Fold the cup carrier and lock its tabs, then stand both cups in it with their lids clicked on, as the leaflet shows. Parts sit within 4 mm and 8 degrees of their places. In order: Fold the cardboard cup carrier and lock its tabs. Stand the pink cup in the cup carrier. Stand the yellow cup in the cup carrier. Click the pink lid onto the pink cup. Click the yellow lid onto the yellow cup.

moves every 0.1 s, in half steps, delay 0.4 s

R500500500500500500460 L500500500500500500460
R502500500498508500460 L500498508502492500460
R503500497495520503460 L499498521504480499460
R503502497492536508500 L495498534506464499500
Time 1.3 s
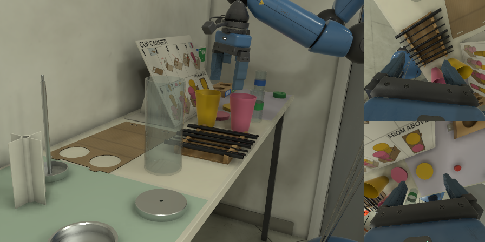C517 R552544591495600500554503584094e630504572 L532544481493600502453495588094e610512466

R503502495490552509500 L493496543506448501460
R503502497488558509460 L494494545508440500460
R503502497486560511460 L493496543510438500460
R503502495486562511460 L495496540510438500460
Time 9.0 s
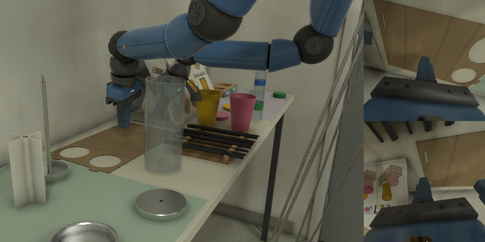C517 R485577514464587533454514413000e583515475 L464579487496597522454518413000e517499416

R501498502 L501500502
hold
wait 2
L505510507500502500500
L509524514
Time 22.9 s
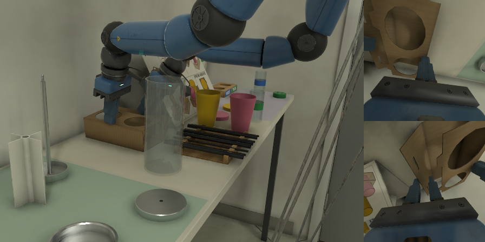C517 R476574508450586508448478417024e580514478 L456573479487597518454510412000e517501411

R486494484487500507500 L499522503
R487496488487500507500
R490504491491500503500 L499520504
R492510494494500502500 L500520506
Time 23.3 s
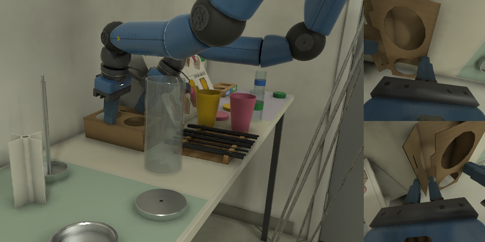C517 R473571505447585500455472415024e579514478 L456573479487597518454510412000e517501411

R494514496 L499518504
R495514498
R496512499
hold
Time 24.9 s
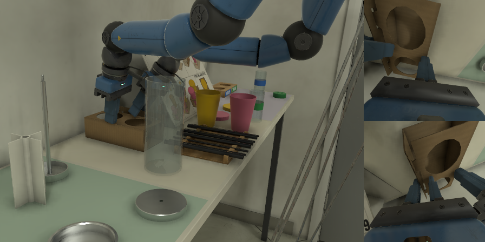C517 R470573499449586504455477414024e577513477 L456573480487597518454510412000e517501412

hold
hold
R497494499498500501540 L498510501500498500540
R504480499498500501540 L497496499500498500540
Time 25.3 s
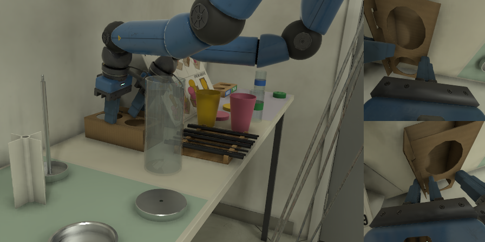C517 R470573499451587509454484413024e575513476 L456573480486598518454509412000e517501412

R513458500499500498540 L495466493501498502540
R526444501499504498540 L491434482499496503540
R554440509499512496540 L485424457499492503540
R582448516500518494540 L481432435497490503540
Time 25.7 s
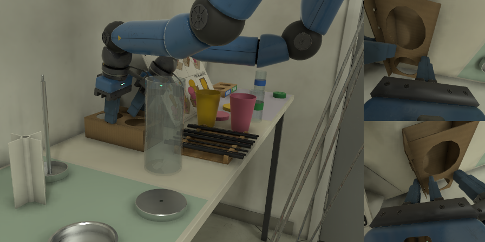C517 R470572498451587508454482413024e576513476 L456573480487598517454509412000e517501412

R592458521500522494540 L478444419497488503540
R598468525501526491530 L475452411496488501536
R600476526500528489500 L477460406494486502500
R601480528498528488500 L481464405494486502500
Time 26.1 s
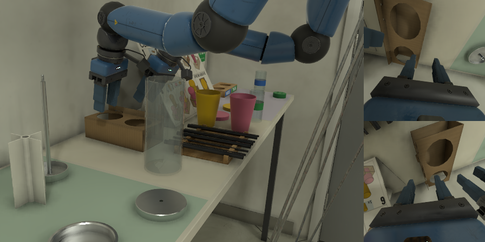C517 R478560500453588510449482416058e581515475 L453560474485597516458508410050e518504408

R604482529498530488500 L485466403495486504500
R606484528500532489500 L488468400495488504500
R605486527500530489500 L492470399494488502500
R606488528500530487500 L494472405494488502500
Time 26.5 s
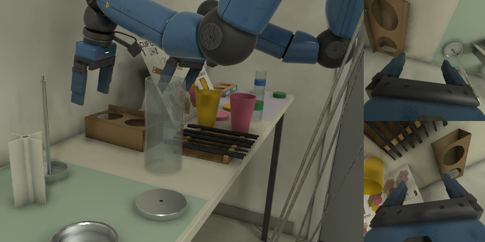C517 R500553505462591518433486427094e596517472 L449550454481598512466505406094e521508400

R606494530500530487500 L496478423496492501500
R604498531500528489500 L497486444498496501500
R603504534501526491500 L498494471
R597514534501522491500 L501498491498498501500
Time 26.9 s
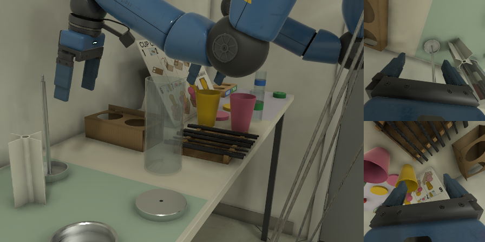C517 R523549511474593524417491444094e608517468 L446543432479597507475501403094e524511391

R572524530499516492500
R542530523501512496500
R519522512
hold
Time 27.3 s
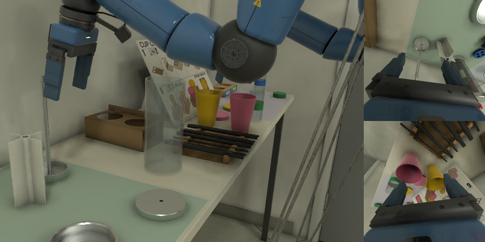C517 R542548516484595528408496460094e617515460 L446540422478597505478500402094e526512387

R500502500499500498500
L500500500
hold
hold
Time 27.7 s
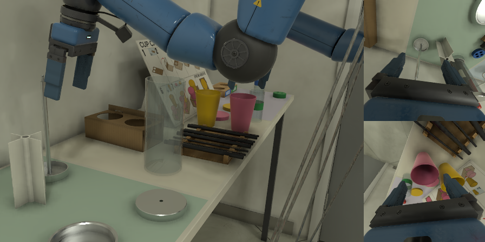C517 R553554521490595529405499469094e620514455 L446540422477597505479500402094e526512387

hold
L502500499
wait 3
R501510502
R499520504
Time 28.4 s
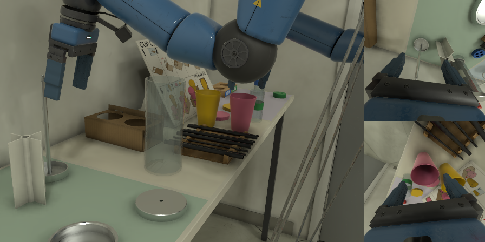C517 R553554521491595528405500469094e620514455 L446540422478597505479500402094e526512387

R496530508
R495536510
R497536510
R496530508
R498522505
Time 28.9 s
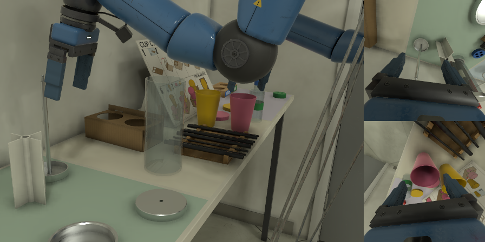C517 R553556522491595528405500469094e620514455 L446540422477597505479500402094e526512387

R499514504
R501506502
R500502500
hold
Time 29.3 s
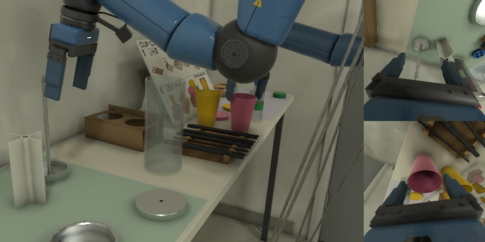C517 R552564524491595528405500469094e619514456 L446540422478597505479500402094e526512387

hold
R500500500500500500497
hold
hold
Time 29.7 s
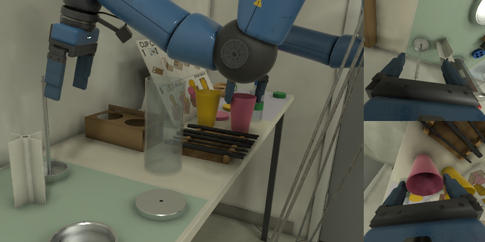C517 R552566524491595528405500469094e618514456 L446540422478597505479500402094e526512387

hold
R500498500500500500497
hold
R500500500500500500497
hold
R500500500500500500497
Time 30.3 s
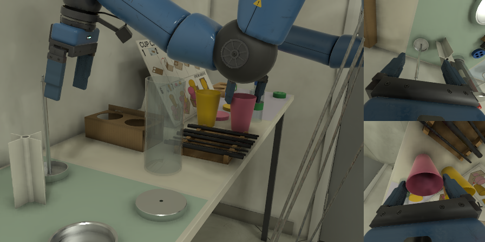C517 R552566524491595528405500469088e618514456 L446540422478597505479500402094e526512387

hold
R500500500500500500497
hold
R502498499
hold
R500494500
R500486500
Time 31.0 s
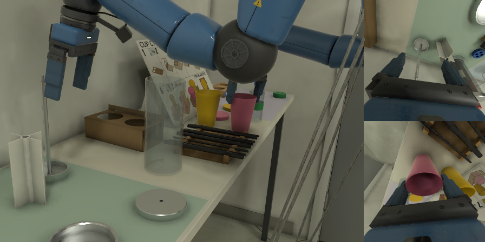C517 R552566524491595528405500469083e618514456 L446540422478597505479500402094e526512387

R496476495500498500500
R480452479500490500500
R461432461500478500500
R444432450500472500500
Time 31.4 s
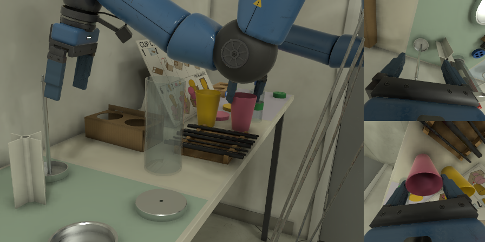C517 R552565524491595528405500469083e618514456 L446540422478597505479500402094e526512387

R432440446500468500500
R424448446500464500500
R418456448500462500500
R412464450498460501500
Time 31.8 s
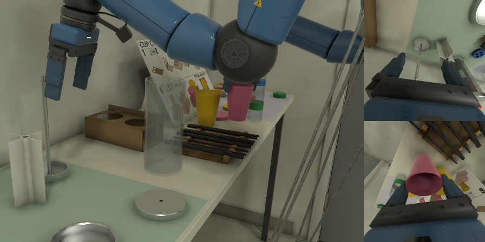C517 R546553518488595527409500458083e618514458 L446540422477597504479500402094e526512387

R409468452498458501500
R407472452500458500500
R406478455500458500500
R404482457498458501500
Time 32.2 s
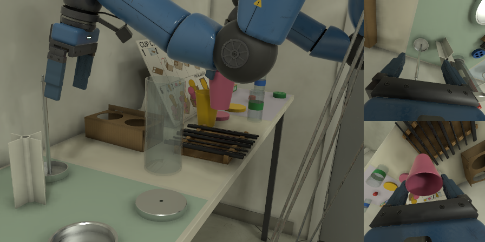C517 R529543507481595524424501435083e612516466 L446540422477597504479500402094e526512387

R402486458498460501500
R401492461500462500500
R401498465501464502500
R403508466499466503500
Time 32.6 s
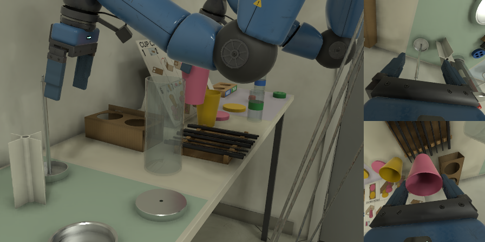C517 R511538498476595517444501417083e596517471 L446540422477597504479500402094e526512387

R408516469498470501500
R431524480500478500500
R458528489501486502500
R482520496
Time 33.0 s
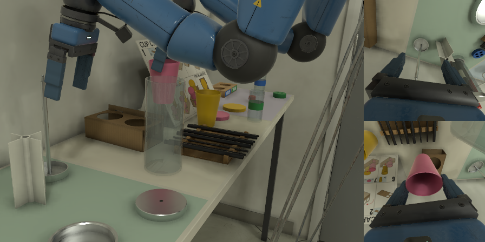C517 R487536488471595508474501403083e578514474 L446540422477597504479500402094e526512387

R497506499498498501500
hold
hold
R500516500
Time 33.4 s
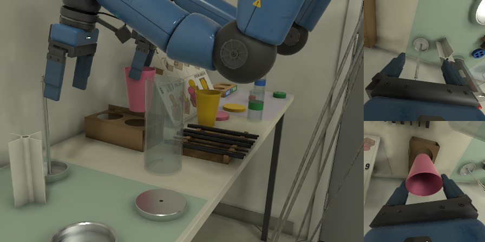C517 R473542484471595504489501401083e567510474 L446540422478597505479500402094e526512387

R497534499501500502500
R500550500
R502562499
R502566499
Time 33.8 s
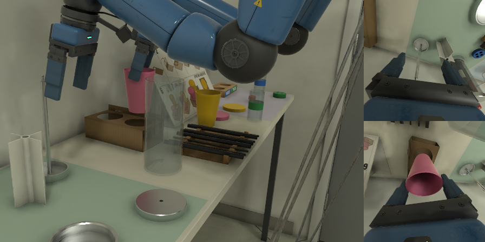C517 R473542484470595503490500401083e567510474 L446540422477597505479500402094e526512387

R500562500
R500550500
R500536500
R502522499
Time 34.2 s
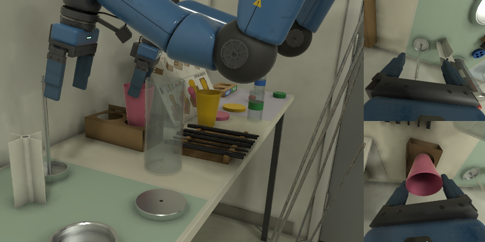C517 R473554484470595503490500401083e569511474 L446540422478597505479500402094e526512387

R502512499
hold
hold
hold
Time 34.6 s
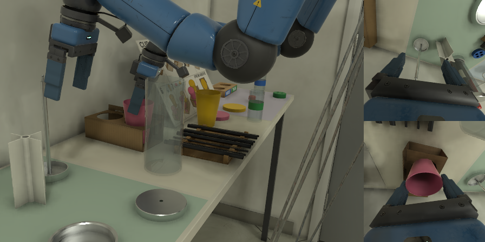C517 R473565484470595503490500401083e570512474 L446540422478597505479500402094e526512387

R500500500500500500500
hold
hold
hold
R500500500500500500511
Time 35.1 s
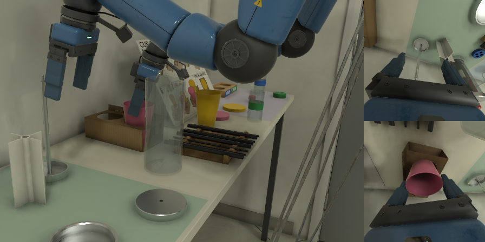C517 R473565484469595503490500401083e571512473 L446540422477597505479500402094e526512387

hold
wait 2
R500498500
R503490501
R506480500
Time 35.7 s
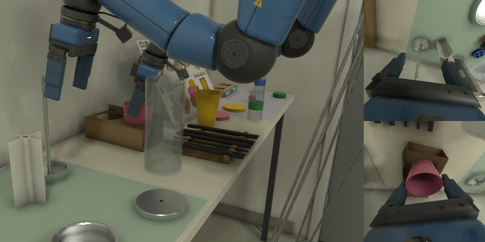C517 R473565484469595503490500401086e571512473 L446540422478597505479500402094e526512387

R514462504499502498500
R520446508499506498500
R538444525500510500500
R560452544503516501500
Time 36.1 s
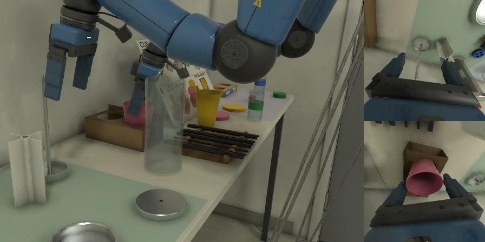C517 R473564484469595503490500401094e571512473 L446540422478597505479500402094e526512387

R573464557501520502500
R578474564500524500500
R578482566500524500500
R578486566502526499500
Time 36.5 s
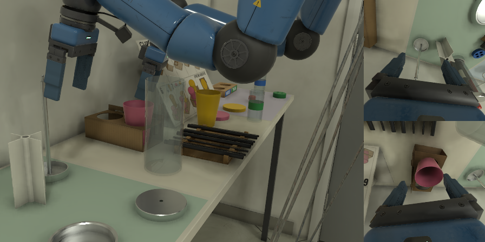C517 R480553488470595505484500401094e574513474 L446540422478597505479500402094e526512387

R579492568502526499500
R577494568502526499500
R577498568500526500500
R577502568501526502500
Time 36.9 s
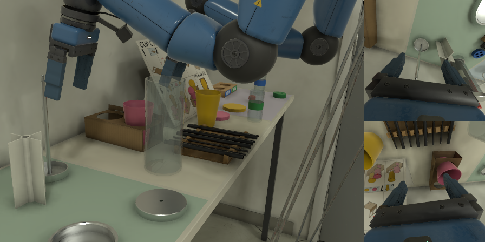C517 R497547501470595510467500406094e586516474 L446540422478597505478500402094e526512387

R575510569503524501500
R571520568502520499500
R549528555502516499500
R524534538502510499500
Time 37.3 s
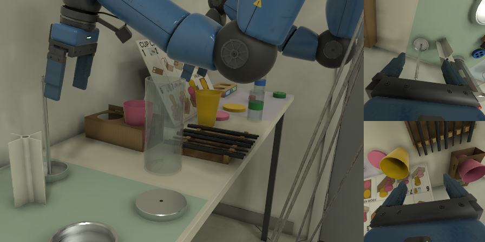C517 R512546514472595515451500413094e596517473 L446540422478597505479500402094e526512387

R507526521502506499500
hold
R502500499500500500500
R502498499
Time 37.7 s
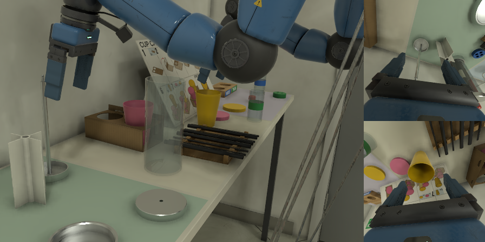C517 R527551529474594521438500422094e602517469 L446540422477597505479500402094e526512387

hold
hold
hold
R497500499
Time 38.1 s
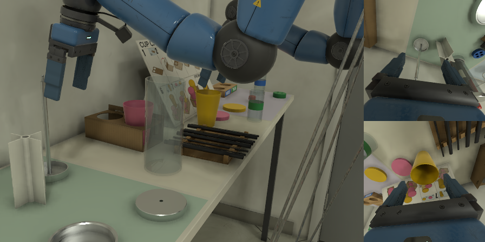C517 R527554531475594521437500423094e602517469 L446540422478597505479500402094e526512387

hold
hold
hold
R500510500
R498522501
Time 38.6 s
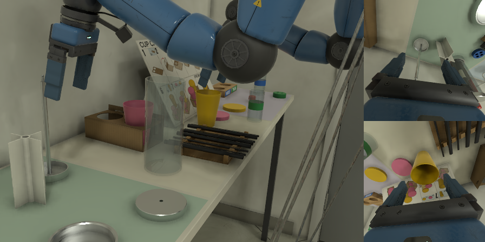C517 R527553531475594521437500423094e602517469 L446540422478597505479500402094e526512387

R496532501
R493538505
R492536507
R492530507
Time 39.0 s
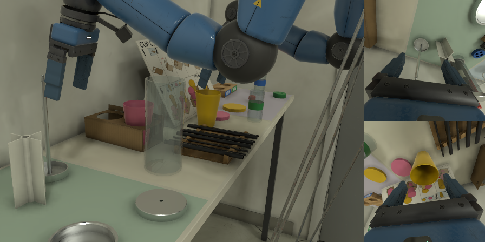C517 R527554531475594521437500423094e602517469 L446540422477597505479500402094e526512387

R493522505
R497514503
hold
R500500500
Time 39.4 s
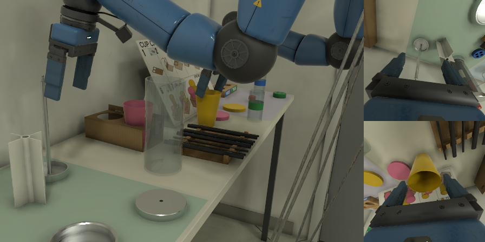C517 R525563532475594521437500423094e602517469 L446540422478597505479500402094e526512387

hold
hold
R500500500500500500497
hold
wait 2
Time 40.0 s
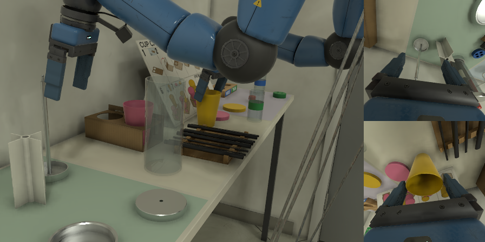C517 R524566533475594521437500423094e601517470 L446540422478597505479500402094e526512387

hold
R500500500500500500497
hold
R500500500500500500497
hold
R500498500500500500497
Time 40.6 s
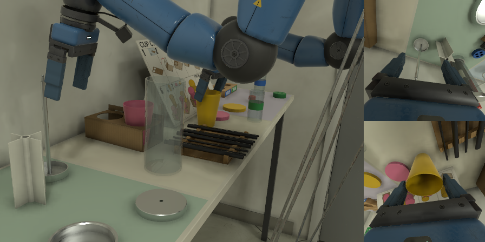C517 R524566533475594521437500423088e601517470 L446540422478597505479500402094e526512387

hold
R500498500500500500497
R502500499
hold
R500498500
R500496500
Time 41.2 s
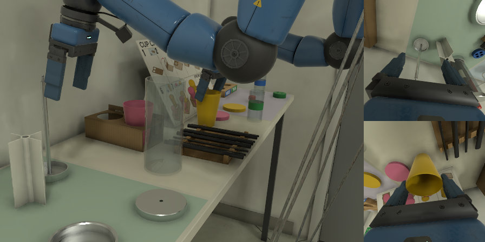C517 R524566533475594521437500423083e601517470 L446540422478597505479500402094e526512387

R500490500
R500482500
R488462491500498500500
R468436475500492500500
R447424464500488500500
R434428458500486500500
